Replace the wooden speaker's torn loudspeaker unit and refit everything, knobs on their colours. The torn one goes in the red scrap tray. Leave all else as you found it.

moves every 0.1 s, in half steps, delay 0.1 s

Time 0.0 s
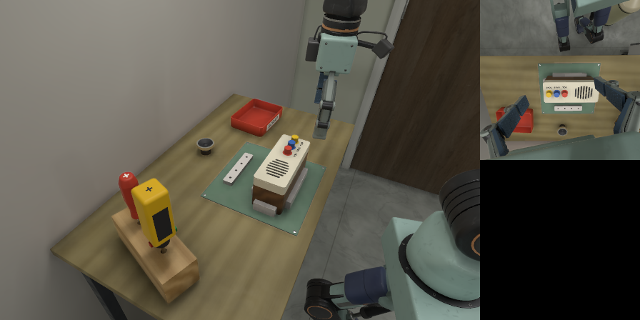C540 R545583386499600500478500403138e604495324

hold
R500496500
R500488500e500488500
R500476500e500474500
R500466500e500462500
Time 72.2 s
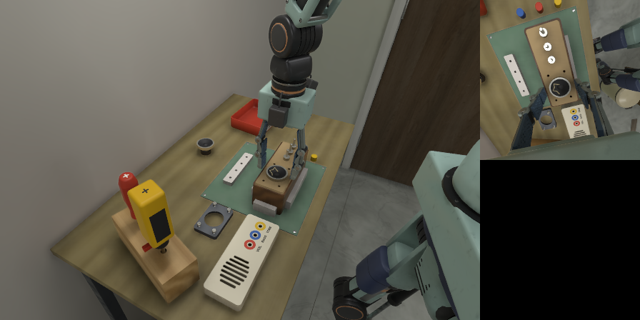C540 R524607375500600500588500453067e550463336

hold
hold
R500500500500498500469
hold
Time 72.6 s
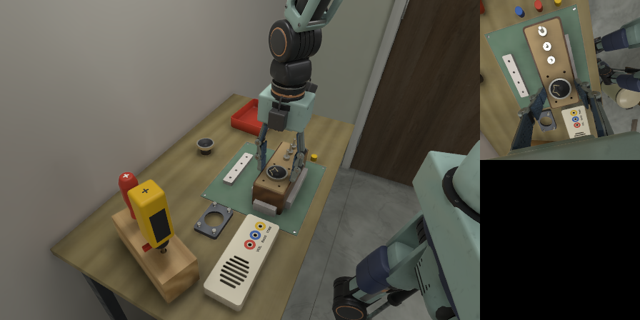C540 R524608375500600500588500453064e550464337

hold
hold
hold
hold
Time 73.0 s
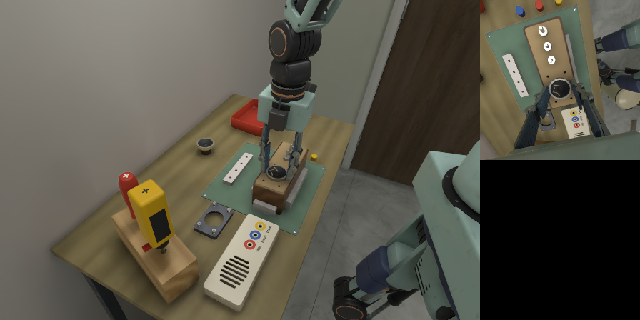C540 R524608375500600500589500454049e550464337

hold
hold
R500478500
R499454502e526480472
R499436509
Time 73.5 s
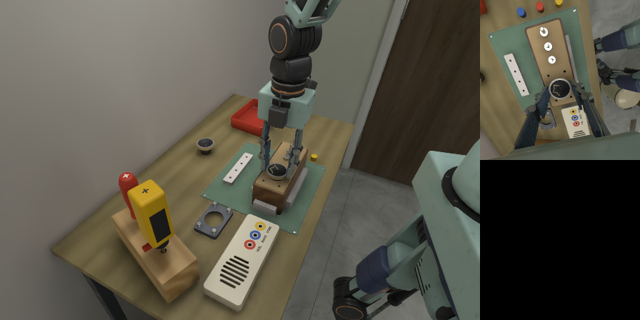C540 R524605375500600500589500453049e551463336

R498432525
R496450557
R493476587
R490500602
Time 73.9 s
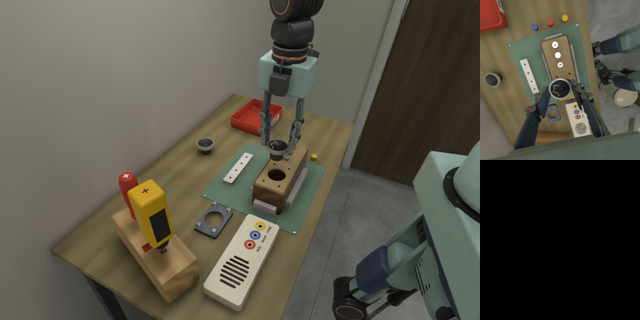C540 R523592387500600499589500454049e556460336

R491514604
R493520605
R493522605e462544561
R492522603e468548560
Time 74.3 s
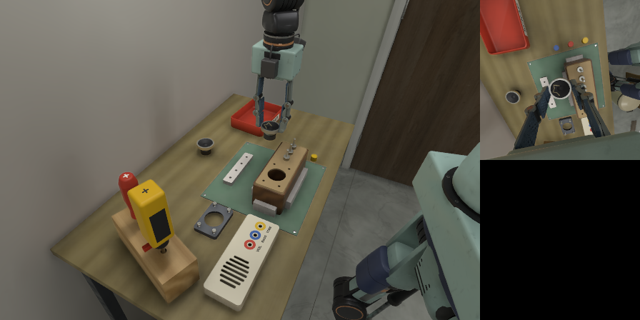C540 R521596407501600499589499454049e549467346

R492522603e474550564
R494522604502502501500e482554567
R493522605e486556568
R493522605e490562570
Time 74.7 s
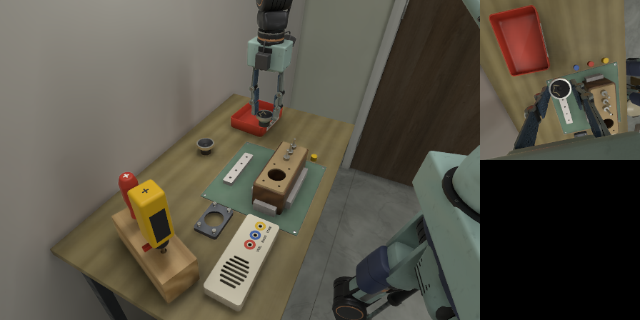C540 R520600430501600499588499453049e543478361

R493520605e494566568
R493522605
R493520598
R494516578
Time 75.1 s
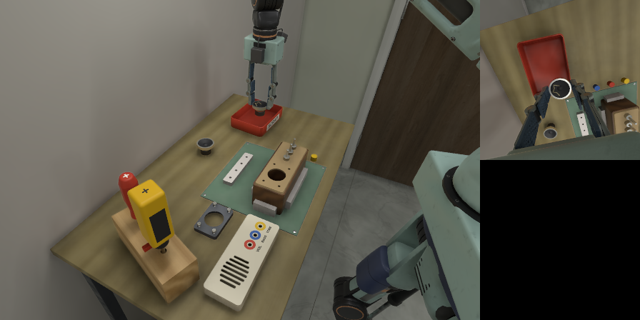C540 R518606455501600499588499453049e542498381

R495510554
R497504527503500502500
hold
R500498500
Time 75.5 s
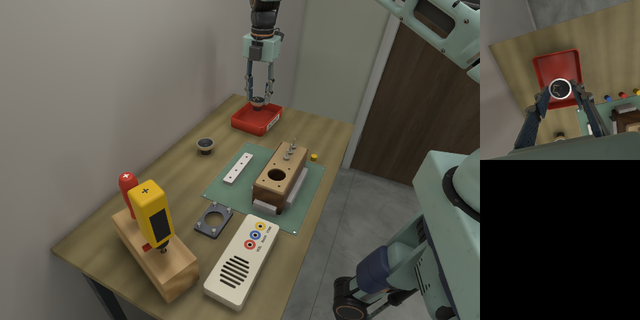C540 R518607463500600500588500453049e543505385

hold
R501502503
R502514508
R503528517
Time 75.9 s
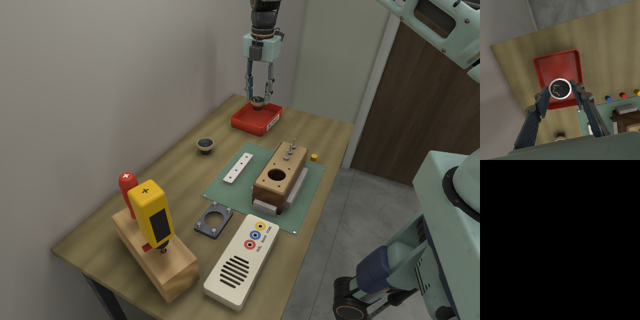C540 R518607463500600500588500453049e543504385

R503542517
R502550511
R502540504
R502526501
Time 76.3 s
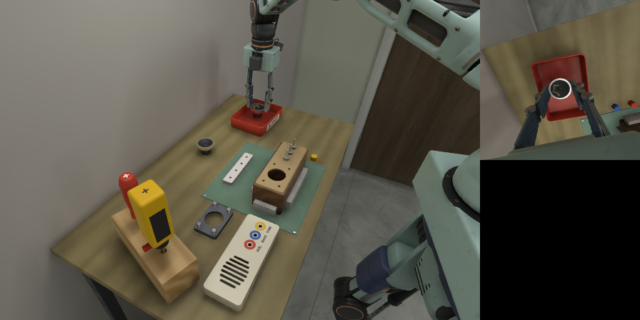C540 R518617466500600500588500453049e544512389

hold
R500508500
hold
hold
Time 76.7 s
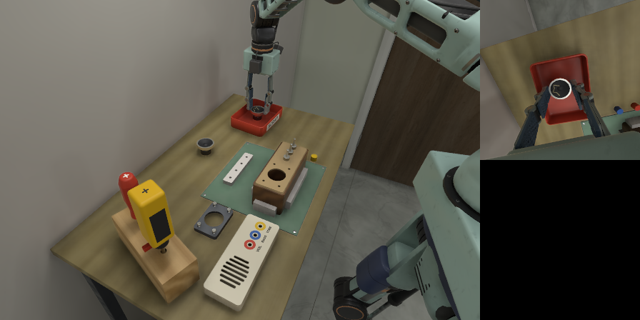C540 R518618466500600500588500453049e544513390

R500508500500500500515
hold
hold
hold
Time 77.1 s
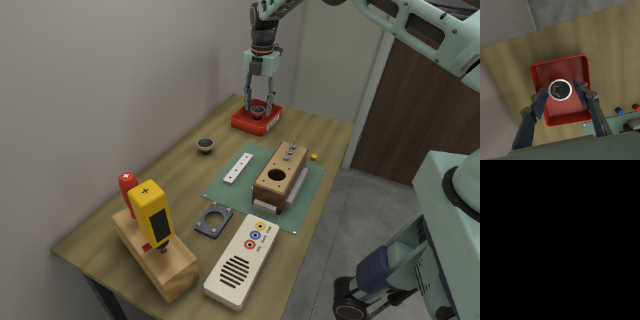C540 R518619466500600500588500453064e544514390

hold
hold
R500484500
R499466497
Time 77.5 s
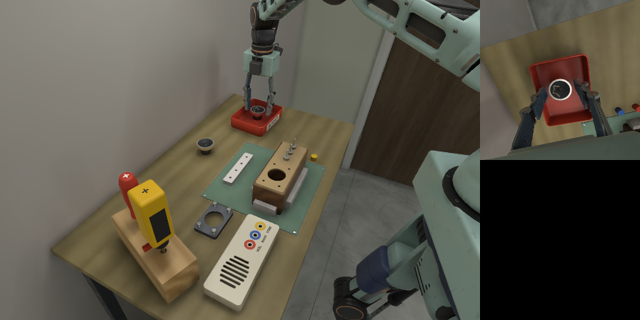C540 R518619466500600500588500453064e544514390

R491458489e491476485
R481464478500500500503
R461476457
R445490438
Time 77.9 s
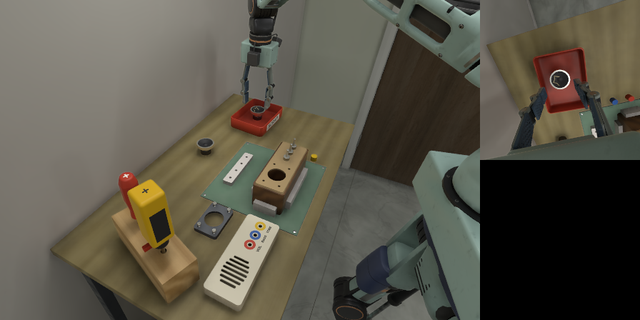C540 R515611462499600500588501453067e542508386

R436500426
R434506425
R434508425498500499500
R435506428e464494452
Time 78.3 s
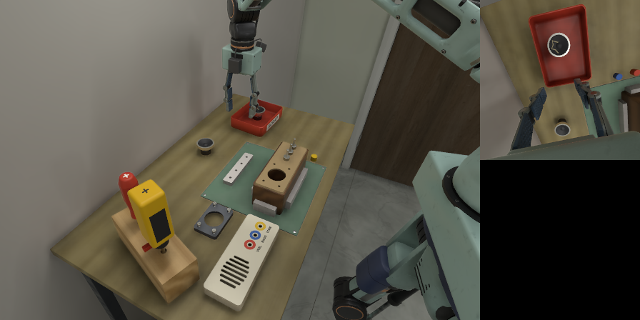C540 R501611447500600501588501453067e536502377

R434506425e464496450
R434508425
R436506429
R440506431
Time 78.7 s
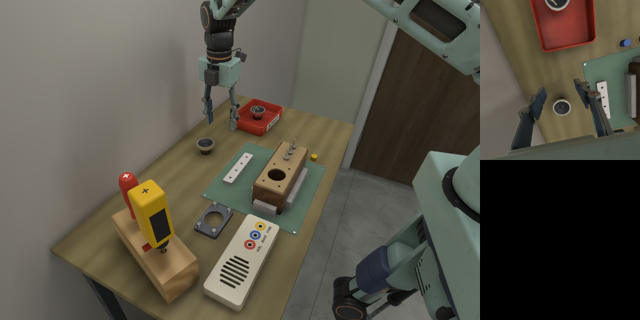C540 R485613428500600500588500453067e527501364

R453504445
R468504462
R485502483
hold
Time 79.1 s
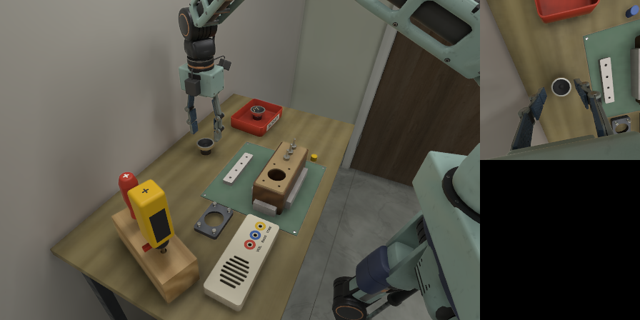C540 R478613420500600500588500453067e524500359

hold
R499512497
R500524493
R500530493
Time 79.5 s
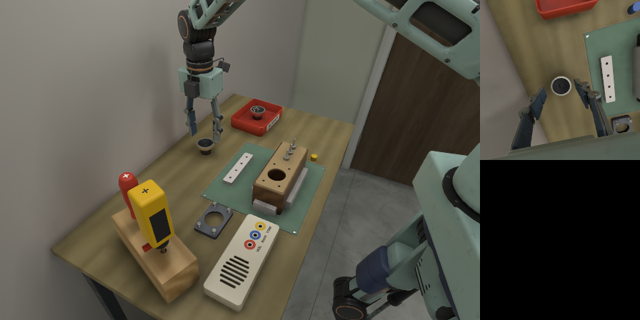C540 R478615419500600500588500453067e524501359

R499526497
R501516498
R500504500
hold
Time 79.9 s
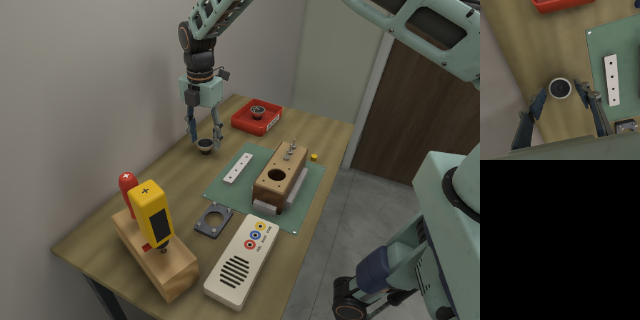C540 R478620418500600500588500453067e523503360

R500498500500500500469
R500500500
hold
hold
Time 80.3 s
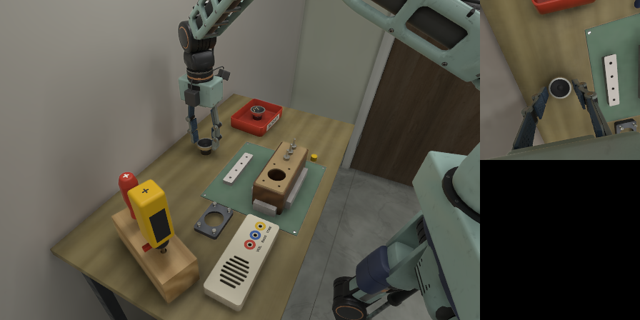C540 R478620418500600500588500453052e523503360

hold
hold
hold
hold
R504482498
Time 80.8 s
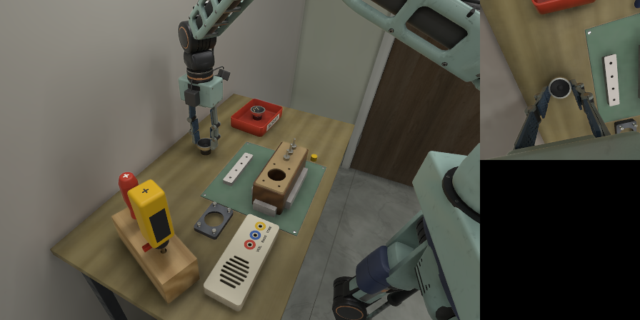C540 R478620418500600500588500453049e523503360

R510462492e505470482
R528446473
R547444454
R559446443
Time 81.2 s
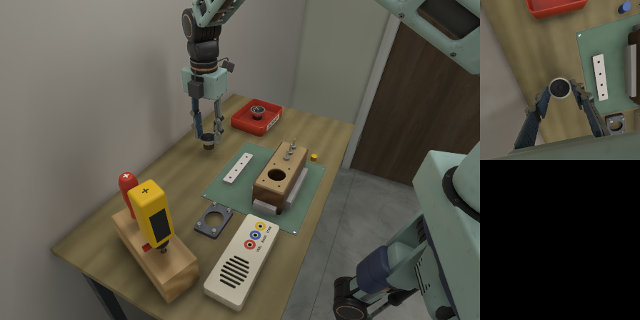C540 R482611414499600500588501453049e525496356

R563450441
R567454439
R565454438
R564454439499500497500
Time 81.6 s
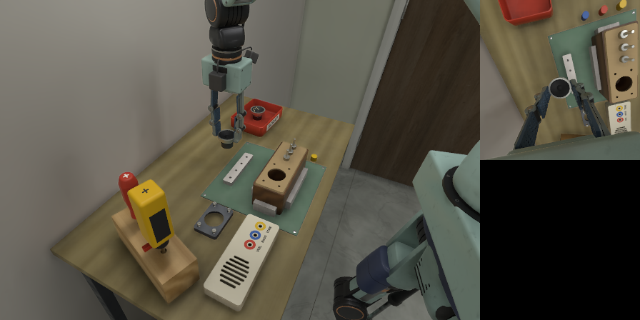C540 R496601401499600500588501453049e534478346

R564454439e555444450
R567456439e561446451
R566458440e567448456
R566466440
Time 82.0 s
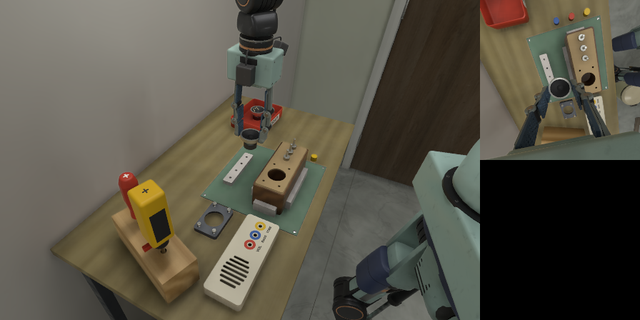C540 R510591388499600501588501453049e547465335

R561482440
R550516454
R534546470
R517554485
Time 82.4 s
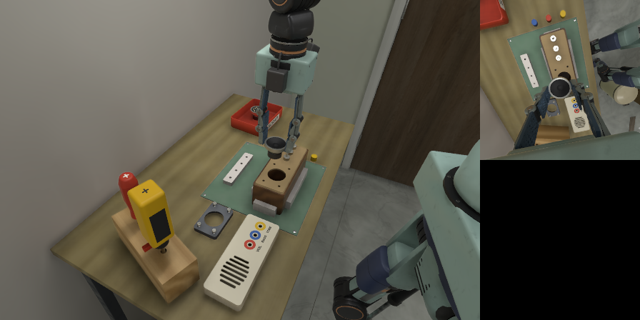C540 R523592376500600500588500453049e559458330

R507544493
R502524497
R500508500
hold
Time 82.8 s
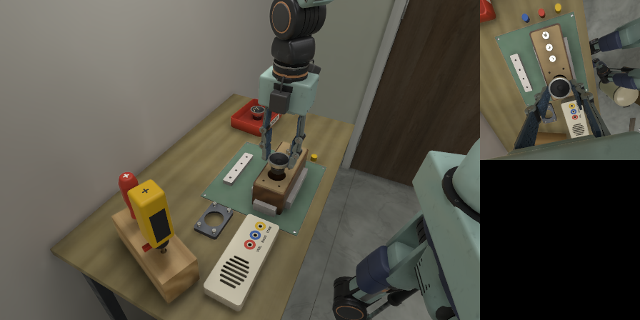C540 R524599375500600500588500453049e555460331

hold
R498508499
R498520499
R500532500
R500536500
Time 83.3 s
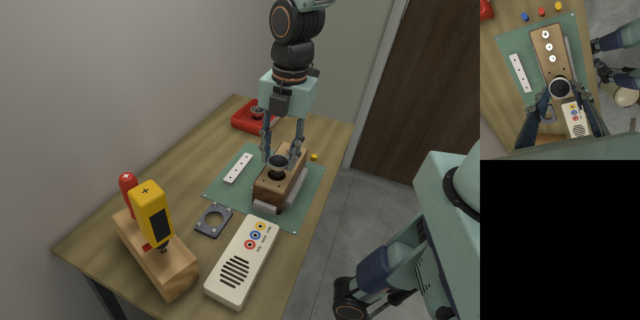C540 R523602375500600500588500453049e552462333

R500532500
R501524498
R501512498
hold
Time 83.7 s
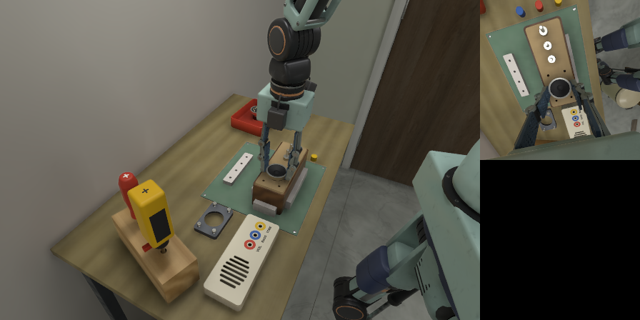C540 R524608375500600500588500453049e549464336

hold
R500500500500500500516
hold
hold
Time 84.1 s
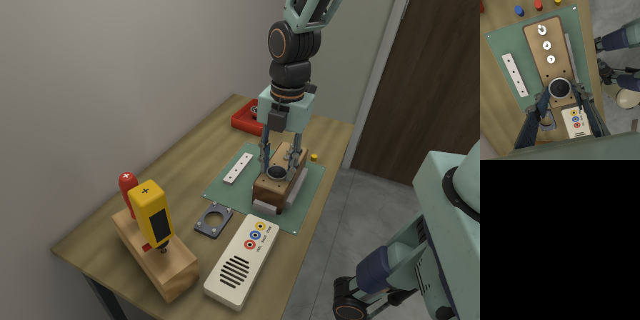C540 R524608375500600500588500453051e549464336

hold
hold
hold
R497480501e508492484
R492462497500498500512
